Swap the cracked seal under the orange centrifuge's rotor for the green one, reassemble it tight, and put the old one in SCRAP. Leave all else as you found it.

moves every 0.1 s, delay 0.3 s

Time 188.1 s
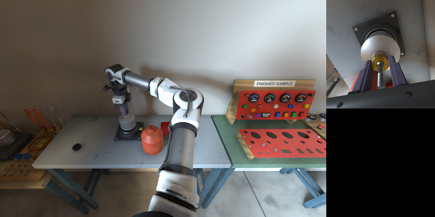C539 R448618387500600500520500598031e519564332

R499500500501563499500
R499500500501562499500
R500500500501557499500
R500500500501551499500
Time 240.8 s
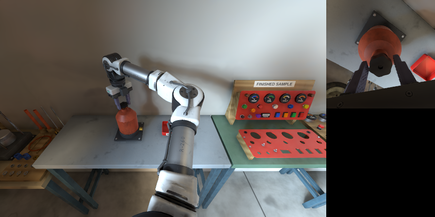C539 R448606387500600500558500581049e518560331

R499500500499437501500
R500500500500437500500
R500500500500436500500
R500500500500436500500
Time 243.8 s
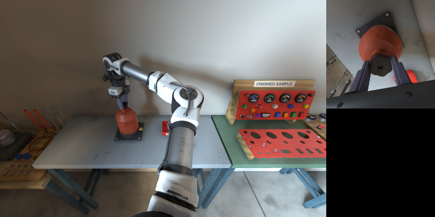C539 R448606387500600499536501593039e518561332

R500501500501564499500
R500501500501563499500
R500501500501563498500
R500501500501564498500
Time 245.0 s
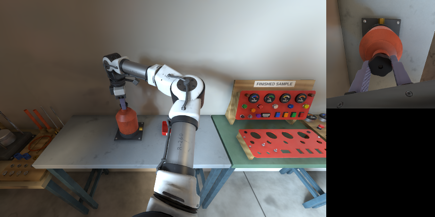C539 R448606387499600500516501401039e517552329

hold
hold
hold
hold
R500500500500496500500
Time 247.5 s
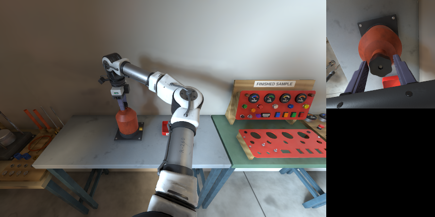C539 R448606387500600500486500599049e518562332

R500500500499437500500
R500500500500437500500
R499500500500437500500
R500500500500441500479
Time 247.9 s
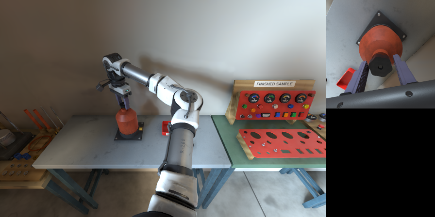C539 R448606387500600500415500553049e518565333

R500500500499461500500
R500500500500483500500
hold
hold
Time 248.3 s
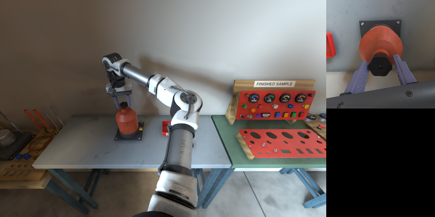C539 R448606387500600500404500471049e518566333

R500500500500500500500
R500500500500504500500
R500500500500523500500
R499500500500544500500e498501501
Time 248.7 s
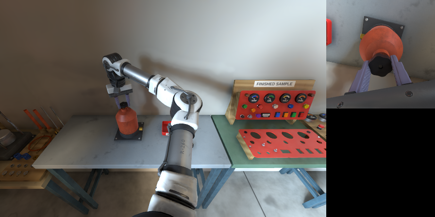C539 R448606387500600500410500457039e518566333

R499500500500556500500
R499500500501558500500
R500500500501559499500
R500500500501559499500
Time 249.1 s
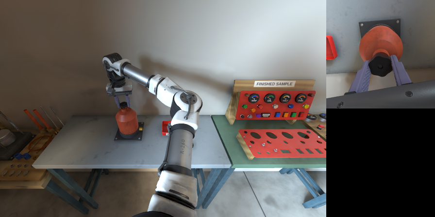C539 R448606387500600500400500495039e518566333

R500500500501559499500
R500500500500559499500
R499500500500559500500
R499500500501559500500
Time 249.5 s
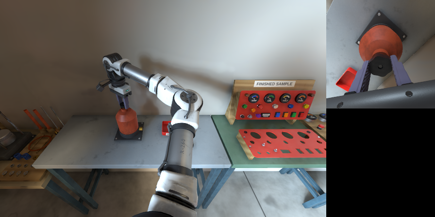C539 R448606387500600500428500569039e518565333

R499500500501559500500
R500500500501559500500
R500500500501559499500
R500500500501559499500
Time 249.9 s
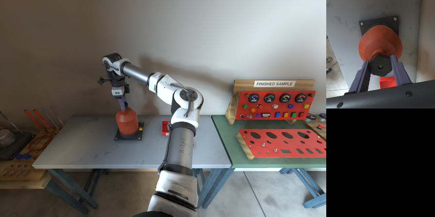C539 R448606387500600500500500600039e518563332

R500500500501559499500
R500500500501559499500
R500500500501560499500
R500500500501559499500
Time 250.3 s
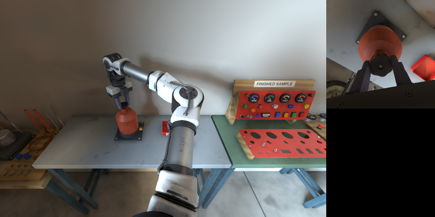C539 R448606387500600499573501569039e518561332

R500500500501555498500e498495499
R500500500501550498500
R500500500500545499500
R500500500500540499500
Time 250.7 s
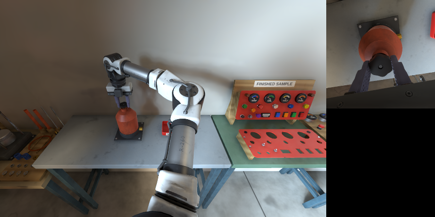C539 R448606387499600500600501494039e518558331

R500500500500536499500
R500500500500532499500
R500500500500529499500
R500500500500526499500
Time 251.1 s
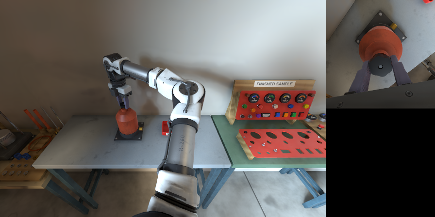C539 R448606387499600500579501439039e518556330

R501500501500518500500
hold
hold
hold
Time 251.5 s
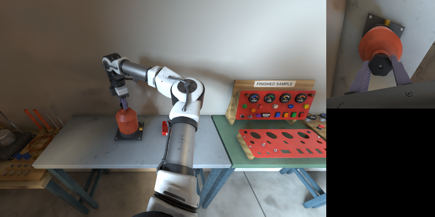C539 R448606387500600500552500414038e518554330

R500500500500501500514
hold
hold
hold
R500500500
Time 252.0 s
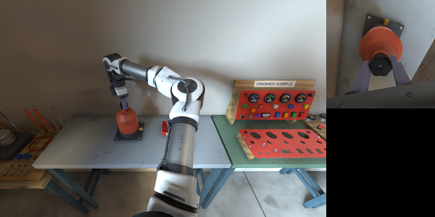C539 R448606387500600500550500413039e518554330

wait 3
R500493500
R501485500
R506476498500499500500
R514475496500498500506
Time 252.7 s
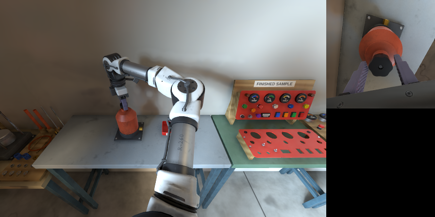C539 R448606387500600500549500413052e518553330

R530483492500495500500
R543496488500492500500
R553509485499490500500
R554516484499490500500
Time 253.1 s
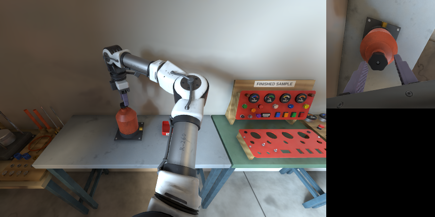C539 R452597386500600500551500414052e519550328

R554522484499491500500
R553524485499492500500
R552526486500492500500
R551528485500492500500e540518475
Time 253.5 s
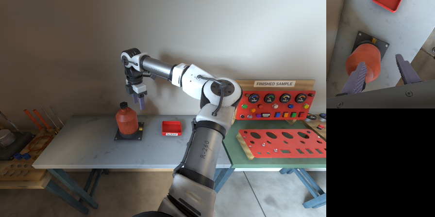C539 R472601380500600500561500421058e536549321

R550530485500492500500
R549531486499493500500
R549532486499493500500
R548533486500493500500
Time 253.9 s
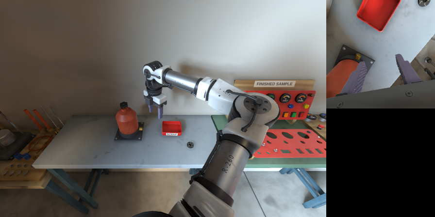C539 R493612374500600500570500428058e554555311

R547534486500492500500
R546535487500492500500
R545538487500492500500
R543539488500492500500
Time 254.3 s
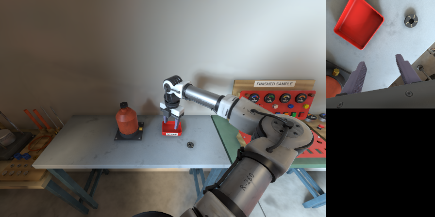C539 R512625369500600500577500436058e567562299

R539540489500493500500
R533539490500494500500
R522532493
R512522497500498499500
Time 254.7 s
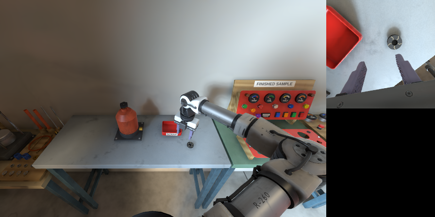C539 R530640364499600500584501445058e576570288

R504512499
hold
hold
hold
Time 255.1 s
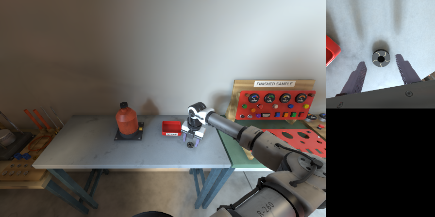C539 R538652361500600500586500449058e579577282

hold
R500503501
R500507501
R500509500
R500508500
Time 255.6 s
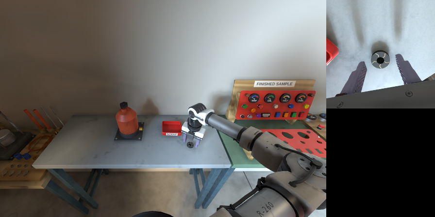C539 R538652361500600500586500449058e579577282

R500505500
hold
hold
R499500500500500500467
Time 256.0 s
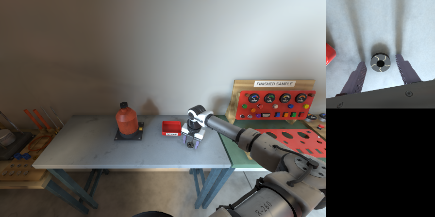C539 R538655361500600500586500449058e579578283

hold
hold
hold
hold
hold
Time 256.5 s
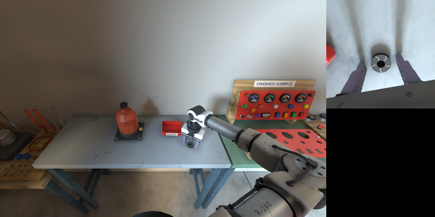C539 R538656361500600500586500449058e579579283

hold
hold
hold
hold
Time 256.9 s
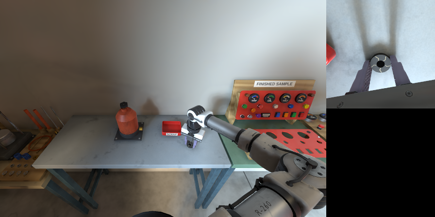C539 R538656361500600500586500449037e579579283

R500494500
R499486502
R492477509
R484473519
R474474530
R468479536e478496538
R464484540
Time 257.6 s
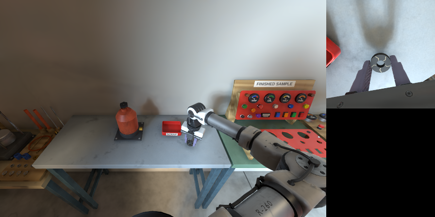C538 R537651363500600500586500449037e579576284

R464489541
R465497540
R469504535
R479511524
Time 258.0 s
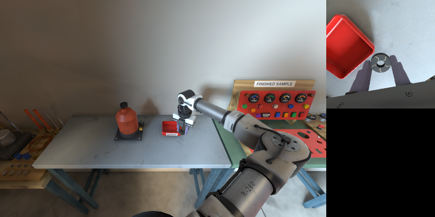C539 R525642376500600500586500449037e570574298

R489512512
R497509504
hold
hold
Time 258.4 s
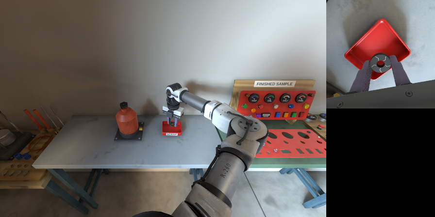C539 R513642390500600500586500449037e558575312

hold
R501506500
R502512500
R503520501
R503522501
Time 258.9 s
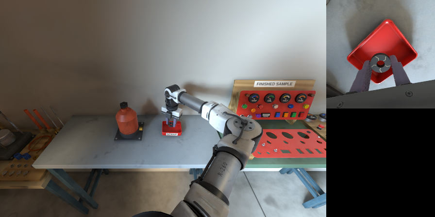C539 R512645391500600500586500449037e557577313

R501519500
R500513500
R500506500
hold
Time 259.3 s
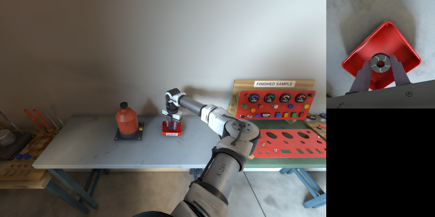C539 R513651391500600500586500449037e557580313

hold
R500501500500500500512
hold
hold
hold
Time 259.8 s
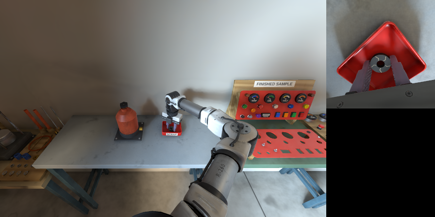C539 R513655391500600500586500449037e557582314

hold
hold
R500496500
R500489500
R501476500
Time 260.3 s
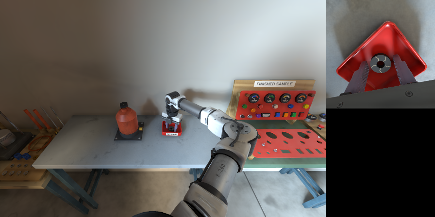C539 R513655391500600500586500449049e557582314

R501461500
R500450497500500500540
R499444492500500500540
R500444484500500500540
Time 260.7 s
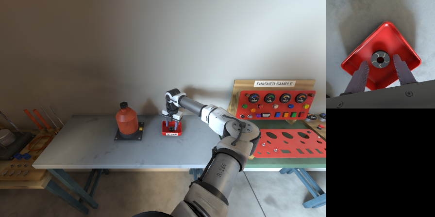C539 R513649391500600500586500449049e558579313

R501446478500500500540
R500450472499500500540e512475480
R500455470499500500530e512478479
R500463473e510483482
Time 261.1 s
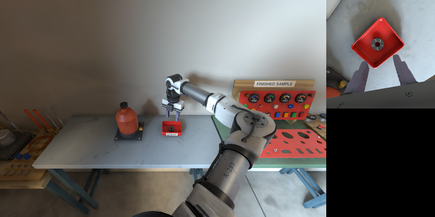C539 R513627387500600501586500449052e559568310

R501474480e507487486
R500486488
hold
hold
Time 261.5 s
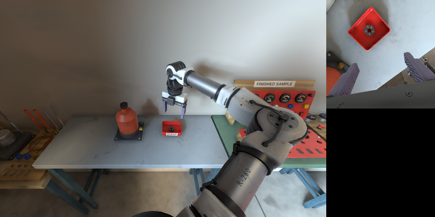C538 R513610376500600501586500449089e564559302

hold
R500500500
hold
hold
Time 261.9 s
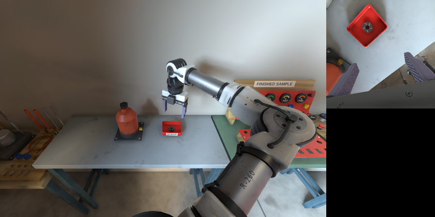C539 R513607373500600500586500449090e565557300

hold
hold
hold
hold
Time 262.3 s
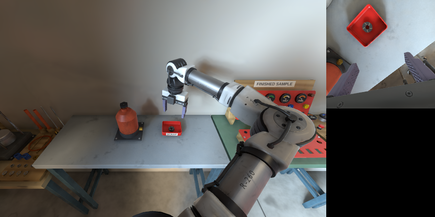C539 R513607373500600500586500449090e565557300

hold
hold
hold
hold
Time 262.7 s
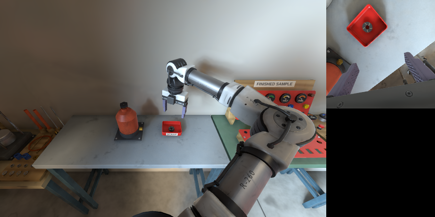C539 R513607373500600500586500449090e565557300

done
